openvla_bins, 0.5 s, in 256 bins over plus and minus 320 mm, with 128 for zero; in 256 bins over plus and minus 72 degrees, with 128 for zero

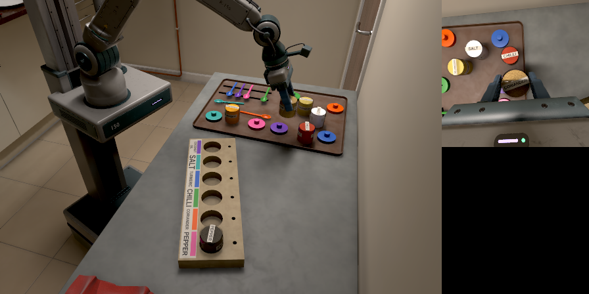R 207 -135 1003, 38 78 49, -29 60 -74, 50. Base. Camera 679, -1 -77 -63

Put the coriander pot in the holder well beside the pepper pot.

97 162 96 128 144 140 93 128 128 128
